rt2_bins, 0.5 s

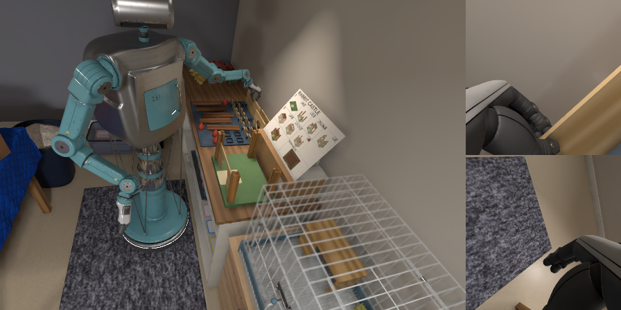R 156 -361 732, -53 -18 -83, 74 -57 -35, 96, tips 15 -12 123, 21 106 124, 4 106 125. L 228 816 926, 5 5 -100, -70 -71 -7, 1, tips 16 -38 124, 20 -54 125, 5 -54 125. Base. Camera 811 -725 1774, -30 70 -65, 85 51 15

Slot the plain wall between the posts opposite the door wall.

0 128 128 128 128 128 128 0 128 128 128 128 128 128 128 128 128 128 128 149 128 128 128 255 128 128 128 128 128 128 128 128 128 128 128 128
